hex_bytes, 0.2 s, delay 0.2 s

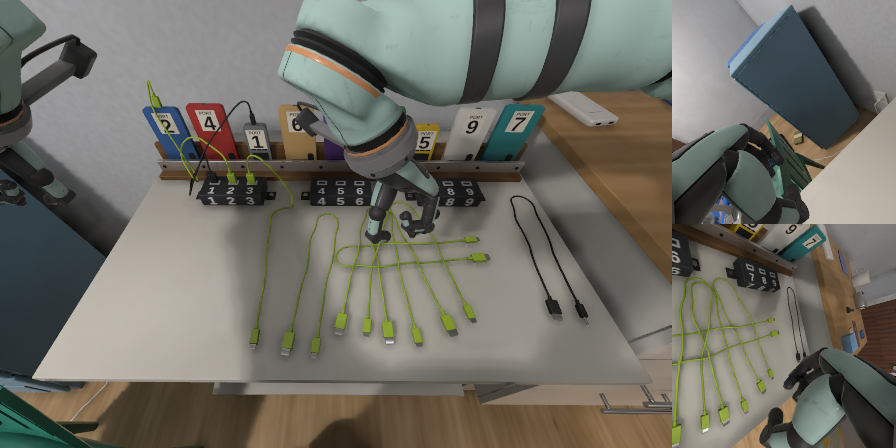R 75 268 194, -7 92 -37, 92 20 32, 15, tips 14 20 90, 14 59 92, 5 37 62. L -324 222 208, 1 100 1, 100 -1 -1, 15, tips 14 -20 90, 14 -59 92, 5 -37 62. Base. Head 0 33. Camera 434, 0 77 63, 100 0 0

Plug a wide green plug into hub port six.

87D754A0484273AA8DD09800800800800800800800800800800800800800800800D11800800800800800800800800800800800800800800
